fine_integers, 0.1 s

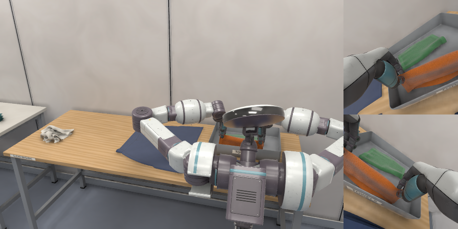R 706 -81 914, -1 0 -100, 100 -4 -1, 2, tips 22 48 153, 30 70 154, 6 70 153. L 745 154 910, 0 -1 -100, -100 4 0, 3, tips 22 -47 152, 29 -70 153, 5 -70 153. Base. Camera -998 35 1799, 89 23 -40, 24 -97 -2
70606,-8146,91355,-22646,-21749,128,225,2234,4773,15280,2964,7049,15432,551,7028,15342,74486,15377,91016,21753,-22646,107,265,2196,-4730,15163,2941,-7029,15349,549,-7041,15305,0,0,0

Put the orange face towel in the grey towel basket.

70593,-8168,91246,-22640,-21746,151,0,2269,5975,14866,2920,6205,15124,598,6772,15285,74490,15374,90862,21754,-22645,99,0,2289,-5611,14861,2961,-6453,15141,567,-6887,15236,-3,14,1
